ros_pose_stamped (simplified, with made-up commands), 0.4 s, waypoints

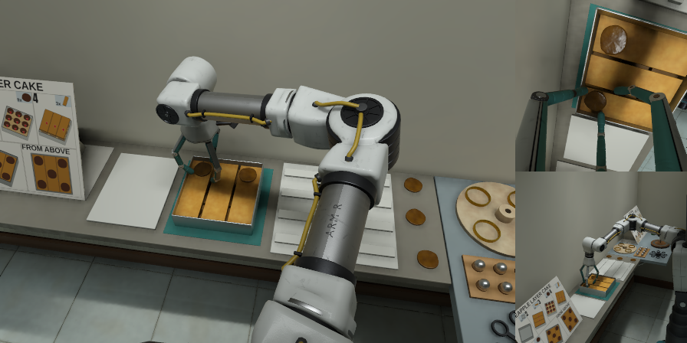R 629 9 853, 5 5 -100, -95 30 -3, 59, tips 0 -36 199, 31 18 199, -31 18 199. Base. Camera 8 -210 1610, 64 9 -77, 11 -99 -2
pose: {position: {x: 0.6289, y: 0.0093, z: 0.8532}, orientation: {x: -0.590, y: 0.806, z: 0.005, w: 0.034}}
gripper: {position: 0.0590}
thumb: {thumb_x: 0.0000, thumb_y: -0.0362, thumb_z: 0.1990}
index: {index_x: 0.0309, index_y: 0.0179, index_z: 0.1995}
middle: {middle_x: -0.0309, middle_y: 0.0181, middle_z: 0.1993}
base: {forward: 0.0000, left: 0.0000, turn_left: 0.000}

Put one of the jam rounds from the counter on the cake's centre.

pose: {position: {x: 0.6018, y: -0.0150, z: 0.8827}, orientation: {x: -0.584, y: 0.811, z: 0.005, w: 0.033}}
gripper: {position: 0.0595}
thumb: {thumb_x: 0.0000, thumb_y: -0.0365, thumb_z: 0.1990}
index: {index_x: 0.0312, index_y: 0.0179, index_z: 0.1995}
middle: {middle_x: -0.0300, middle_y: 0.0177, middle_z: 0.1993}
base: {forward: 0.0000, left: 0.0003, turn_left: 0.000}
